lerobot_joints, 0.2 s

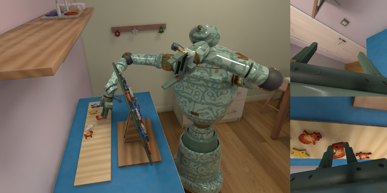R joints 108 81 -121 100 -129 65 37, 474 -522 63, 28 -17 -94, 45 89 -3, 30. L joints 124 30 -80 101 66 -85 -158, 629 76 562, 97 -17 -16, -20 -29 -94, 110. Torso joints 280. Base. Camera 1218 430 862, -68 -54 -49, -60 80 -4
{"right_j1.pos": 107.9, "right_j2.pos": 81.0, "right_j3.pos": -121.3, "right_j4.pos": 100.2, "right_j5.pos": -129.0, "right_j6.pos": 65.4, "right_j7.pos": 36.8, "right_grip.pos": 27, "left_j1.pos": 123.9, "left_j2.pos": 29.6, "left_j3.pos": -79.7, "left_j4.pos": 100.9, "left_j5.pos": 66.3, "left_j6.pos": -84.7, "left_j7.pos": -158.1, "left_grip.pos": 100, "t1.pos": 280.4, "forward.pos": 0.0, "left.pos": 0.0, "turn_left.pos": 0.0}

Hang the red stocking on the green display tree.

{"right_j1.pos": 114.1, "right_j2.pos": 82.4, "right_j3.pos": -118.7, "right_j4.pos": 103.4, "right_j5.pos": -131.0, "right_j6.pos": 78.7, "right_j7.pos": 22.3, "right_grip.pos": 0, "left_j1.pos": 123.9, "left_j2.pos": 29.5, "left_j3.pos": -79.7, "left_j4.pos": 100.9, "left_j5.pos": 66.3, "left_j6.pos": -84.8, "left_j7.pos": -158.0, "left_grip.pos": 100, "t1.pos": 280.5, "forward.pos": 0.0, "left.pos": 0.0, "turn_left.pos": 0.0}
